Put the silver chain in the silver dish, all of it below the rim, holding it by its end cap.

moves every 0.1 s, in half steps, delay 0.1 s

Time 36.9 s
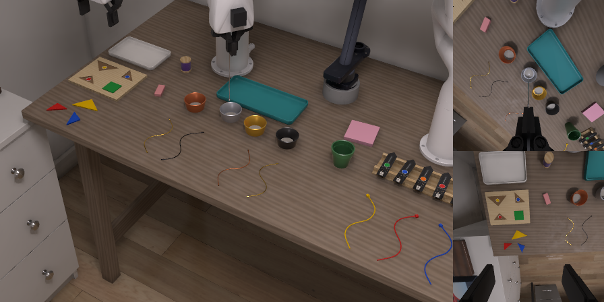C542 R423713613500600500582500443089e524641646 L506723594500600500594500534000e608646565

hold
hold
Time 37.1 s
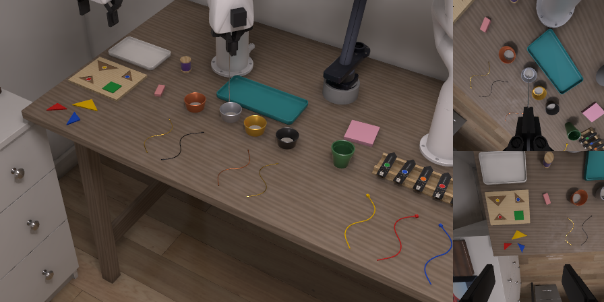C542 R423713613500600500582500443089e524641646 L506723594500600500594500534000e608646565

hold
hold
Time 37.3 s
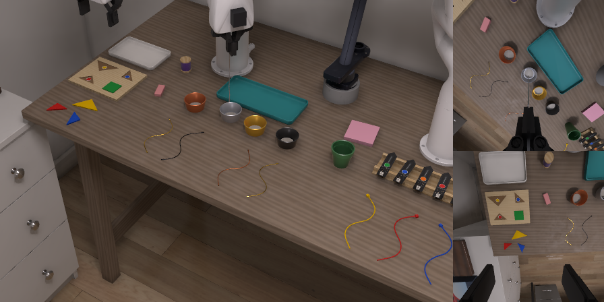C542 R423713613500600500582500443089e524641646 L506723594500600500594500534000e608646565

hold
hold
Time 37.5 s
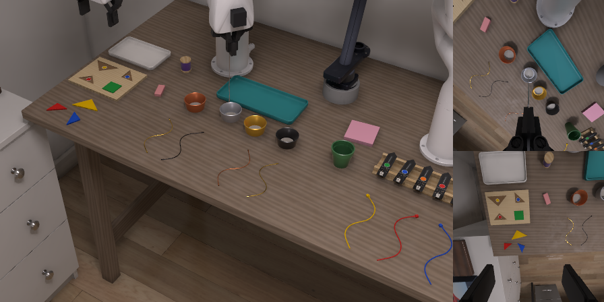C542 R423713613500600500582500443089e524641646 L506723594500600500594500534000e608646565

hold
hold
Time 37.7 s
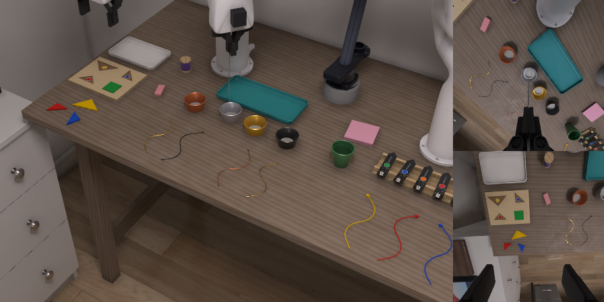C542 R423713613500600500582500443089e524641646 L506723594500600500594500534000e608646565

hold
hold
